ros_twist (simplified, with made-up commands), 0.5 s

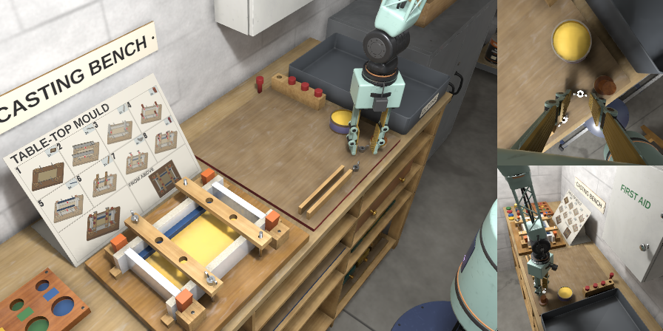R 521 -45 44, 0 0 -100, -73 -68 0, 49. Camera 85 977 996, 47 -54 -70, -76 -65 0

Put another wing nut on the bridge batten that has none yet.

twist: {linear: {x: 0.001, y: -0.001, z: 0.001}, angular: {x: 0.00, y: 0.00, z: 0.02}}
gripper: {position: 0.030}
